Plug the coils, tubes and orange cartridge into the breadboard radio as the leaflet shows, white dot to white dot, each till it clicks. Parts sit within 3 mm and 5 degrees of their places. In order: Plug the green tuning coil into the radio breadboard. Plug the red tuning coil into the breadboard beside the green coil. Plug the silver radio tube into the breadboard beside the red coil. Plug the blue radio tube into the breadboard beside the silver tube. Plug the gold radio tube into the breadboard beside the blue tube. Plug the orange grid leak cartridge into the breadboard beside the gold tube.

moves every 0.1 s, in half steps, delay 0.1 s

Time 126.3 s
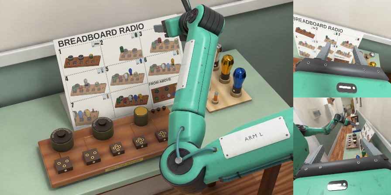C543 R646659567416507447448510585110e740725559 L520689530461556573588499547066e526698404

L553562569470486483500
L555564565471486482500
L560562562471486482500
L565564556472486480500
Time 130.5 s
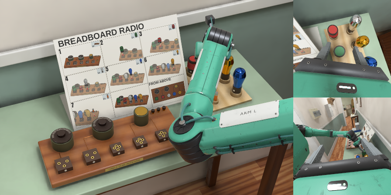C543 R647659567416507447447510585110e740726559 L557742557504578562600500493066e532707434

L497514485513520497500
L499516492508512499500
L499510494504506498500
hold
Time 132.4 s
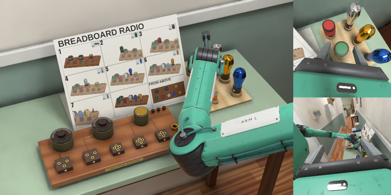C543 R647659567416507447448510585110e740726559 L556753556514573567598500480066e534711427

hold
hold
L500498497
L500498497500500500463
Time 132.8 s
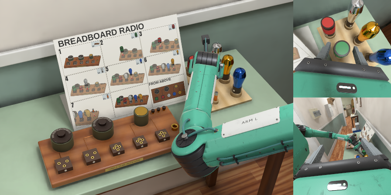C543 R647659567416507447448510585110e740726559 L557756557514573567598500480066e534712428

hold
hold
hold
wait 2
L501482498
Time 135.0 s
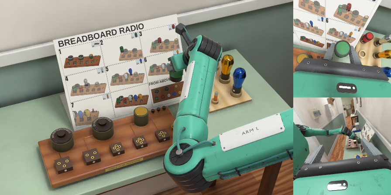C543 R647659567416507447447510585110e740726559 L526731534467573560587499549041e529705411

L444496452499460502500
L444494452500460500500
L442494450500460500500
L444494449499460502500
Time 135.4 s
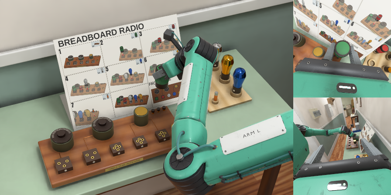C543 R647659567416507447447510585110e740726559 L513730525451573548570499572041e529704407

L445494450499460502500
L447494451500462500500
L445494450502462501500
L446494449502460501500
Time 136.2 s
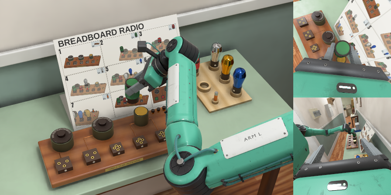C543 R647659567416507447448510585110e740726559 L490729504433573514520499598041e528703405

L448492450500460500500e478454505
L449494448500460500500e479454506
L449492448500462500500e482454506
L451492450500462500500e484458510
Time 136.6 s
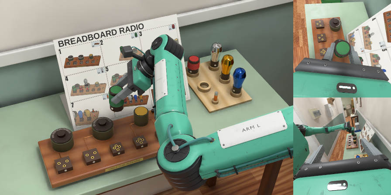C543 R646659567416507447448510585110e740726559 L479728494432573493490500600041e524694405

L452494448500460500500e486460511
L452494451500460500500e487466516
L452492451500460500500e490472518
L452492451500462500500e492476519
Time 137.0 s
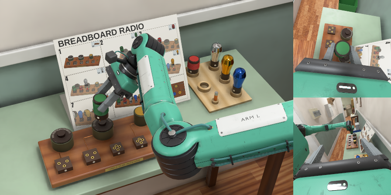C543 R646659567416507447448510585110e740726559 L468728483436573474463500593041e521685406

L455492451500462500500e492474519
L455494451500460500500e493476525
L454494452500460500500e493476531
L455496453500462500500e495478532
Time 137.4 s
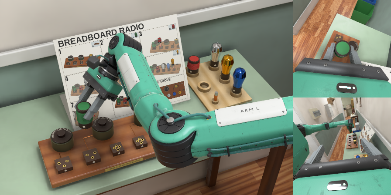C543 R646659567416507447448510585110e740726559 L457727473447573457438501578041e519680409

L457498452500462503500
L457508452500462503500
L459522456500464500500
L468542466500470500500
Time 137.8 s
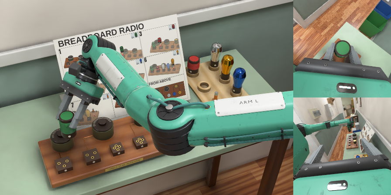C543 R646659567416507447448510585110e740726559 L447728463461573444418500558041e519677416

L479556478499480502500
L492550488
L499536494502498501500
L504518498
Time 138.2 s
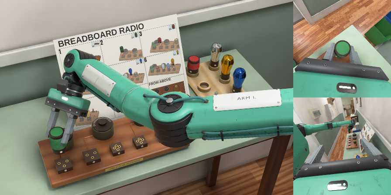C543 R646659567416507447448510585110e740726559 L442738458470572438410501544041e520681424

hold
hold
hold
hold
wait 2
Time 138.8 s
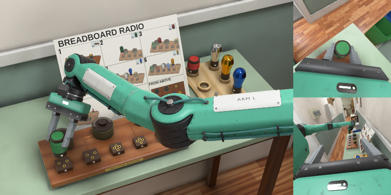C543 R646659567416507447448510585110e740726559 L442740458470573438410500544041e520682424

L503496500
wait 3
L508510496
L511524496500498500500
L509530495
L508526496
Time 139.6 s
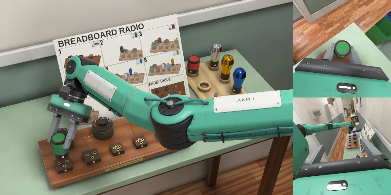C543 R646659567416507447447510585110e740726559 L443743458470573438410500543041e521683424

L505518497
L503510500
L503506500
L503506500
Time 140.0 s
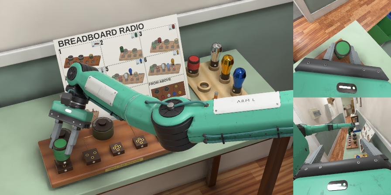C543 R646659567416507447448510585110e740726559 L443748457471573438410500543041e521685425

L504508498
L503508500
hold
L503500497
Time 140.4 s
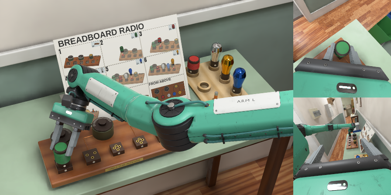C543 R646659567416507447448510585110e740726559 L444750458471573438410500543041e522686426

hold
hold
hold
hold
L503502500
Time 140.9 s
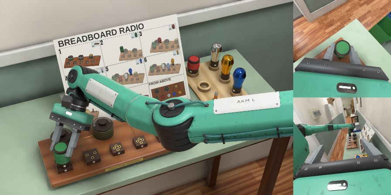C543 R646659567416507447448510585110e740726559 L444750458471573438410500543041e522686425

L503510500
L503516500
L503518500
L504516498
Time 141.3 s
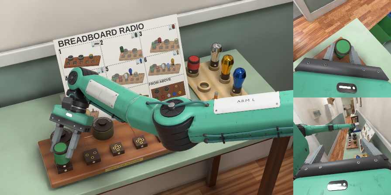C543 R647659567416507447448510585110e740726559 L444752458471573438410500543041e522687427

L503516497
hold
hold
L503508497
L503500497
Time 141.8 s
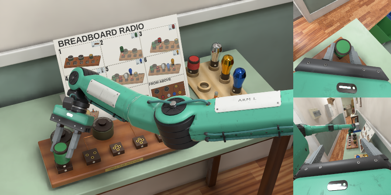C543 R647659567416506447447510585110e740726559 L444752458470572437410500543041e522687428

L503496497
L503492497
L503492497501500498500
hold
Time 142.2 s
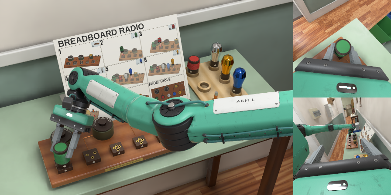C543 R646659567416507447448510585110e740726559 L444752458470572438410500543041e522687427

hold
hold
L503492497501500498525
hold
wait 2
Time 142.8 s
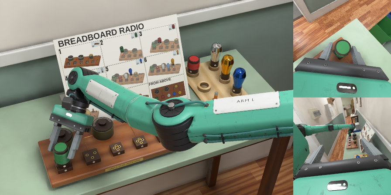C543 R646659567416507447447510585110e740726559 L443751458470573438410500543065e522687426

L503498500
hold
hold
hold
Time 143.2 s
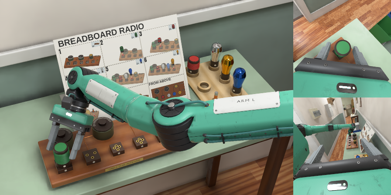C543 R646659567416507447447510585110e740726559 L444751458471573438410500543066e522687426

L509478505499502502500
L518458512499506502500
L538452526500518500500
L559458538500530500500
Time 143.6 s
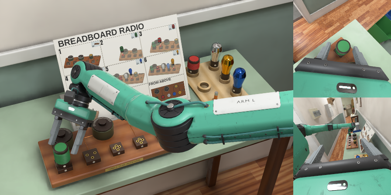C543 R646659567416507447447510585110e740726559 L446746460468572439411500546066e521685424

L573470544499538502500
L576482543499540502500
L576490546497540500500
L576492549497538500500
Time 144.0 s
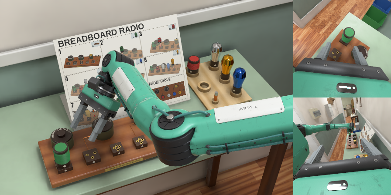C543 R647659567416507447447510585110e740726559 L460740469452572449427500569066e520683412

L578496553499538502500
L578496556499540502500
L582496561499540502500
L582496564499540502500
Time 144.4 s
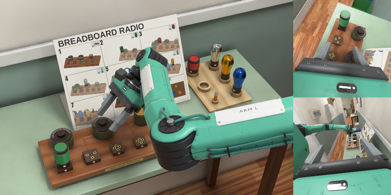C543 R646659567416507447447510585110e740726559 L476739480439570464450500586066e520683409

L584498568499540502500e500502526
L584496571499538502500
L586496575500538500500
L587498576500540500500
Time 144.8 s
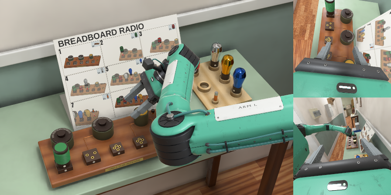C543 R647659567416507447447510585110e740726559 L494739495430569483476500597066e520684413

L587498576499540502500
L587498576500540503500e503496554
L589498578502540501500e500484560
L589496578502540501500e505490561
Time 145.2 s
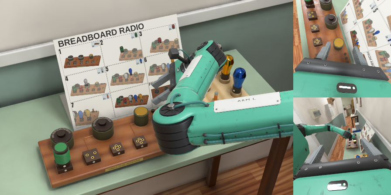C543 R647659567416507447447510585110e740726559 L512739511427569504505500600066e521686422

L591498579500540500500
L589498578500538500500
L589500578500540500500
L586500578502540501500e516504559
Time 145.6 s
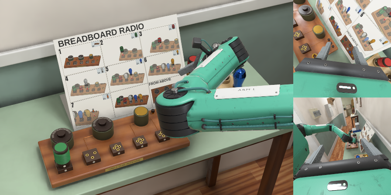C543 R647659567416507447448510585110e740726559 L531739528431568524533500594066e523685434

L578500579502540501500
L569504580502540501500
L558508581500540500500
L547512582500540500500
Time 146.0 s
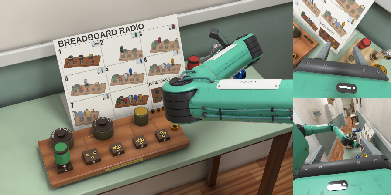C543 R647659567416507447448510585110e740726559 L547740545440567543559500581066e526686446

L529516585500540500500e514494537
L515520587500540500500e512490533
L494522583500538497500e510492526
L481526574500534497500e508494522
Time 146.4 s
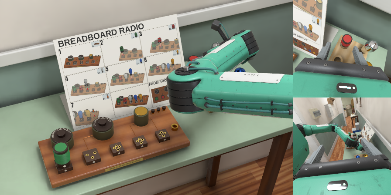C543 R647659567416507447448510585110e740725559 L552744564454568558579501561066e529686454

L475520557500524497500e508496519
L480514538500516500500
L487506516500508500500
L496500502
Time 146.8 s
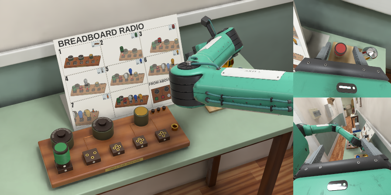C543 R647659567416507447448510585110e740725559 L548748575465568564588501548066e531685458

hold
L500498497
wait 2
L500500497
L498500496
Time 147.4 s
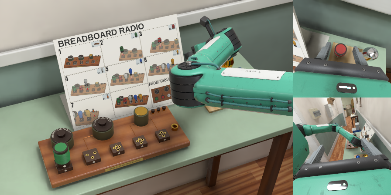C543 R647659567416507447448510585110e740726559 L548748575465569564588500548066e531685458

hold
hold
hold
L499516502
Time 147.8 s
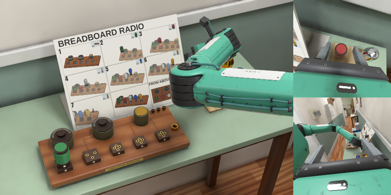C543 R647659567416507447447510585110e740726559 L547749575465569564588500548066e531685458

L497534503
L496546505
L496542505
L497534503
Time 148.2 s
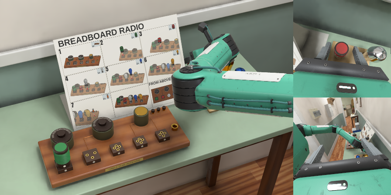C543 R647659567416507447448510585110e740726559 L547756576465569564588500548066e533688459

L497522503
L500510500
hold
hold
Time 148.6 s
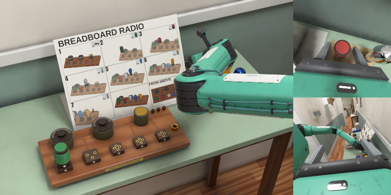C543 R647659567416507447447510585110e740725559 L547760577465569564588500548066e535692460

L500498497500502500463
hold
hold
hold
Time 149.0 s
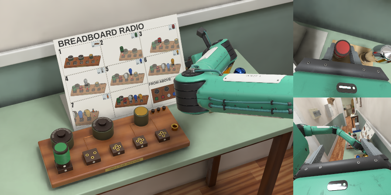C543 R647659567416507447448510585110e740726559 L547760577466569564588500547041e534692459

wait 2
L500482497e496486505
L499466494e492478501
L505454475e483474486
L514452452498500499500
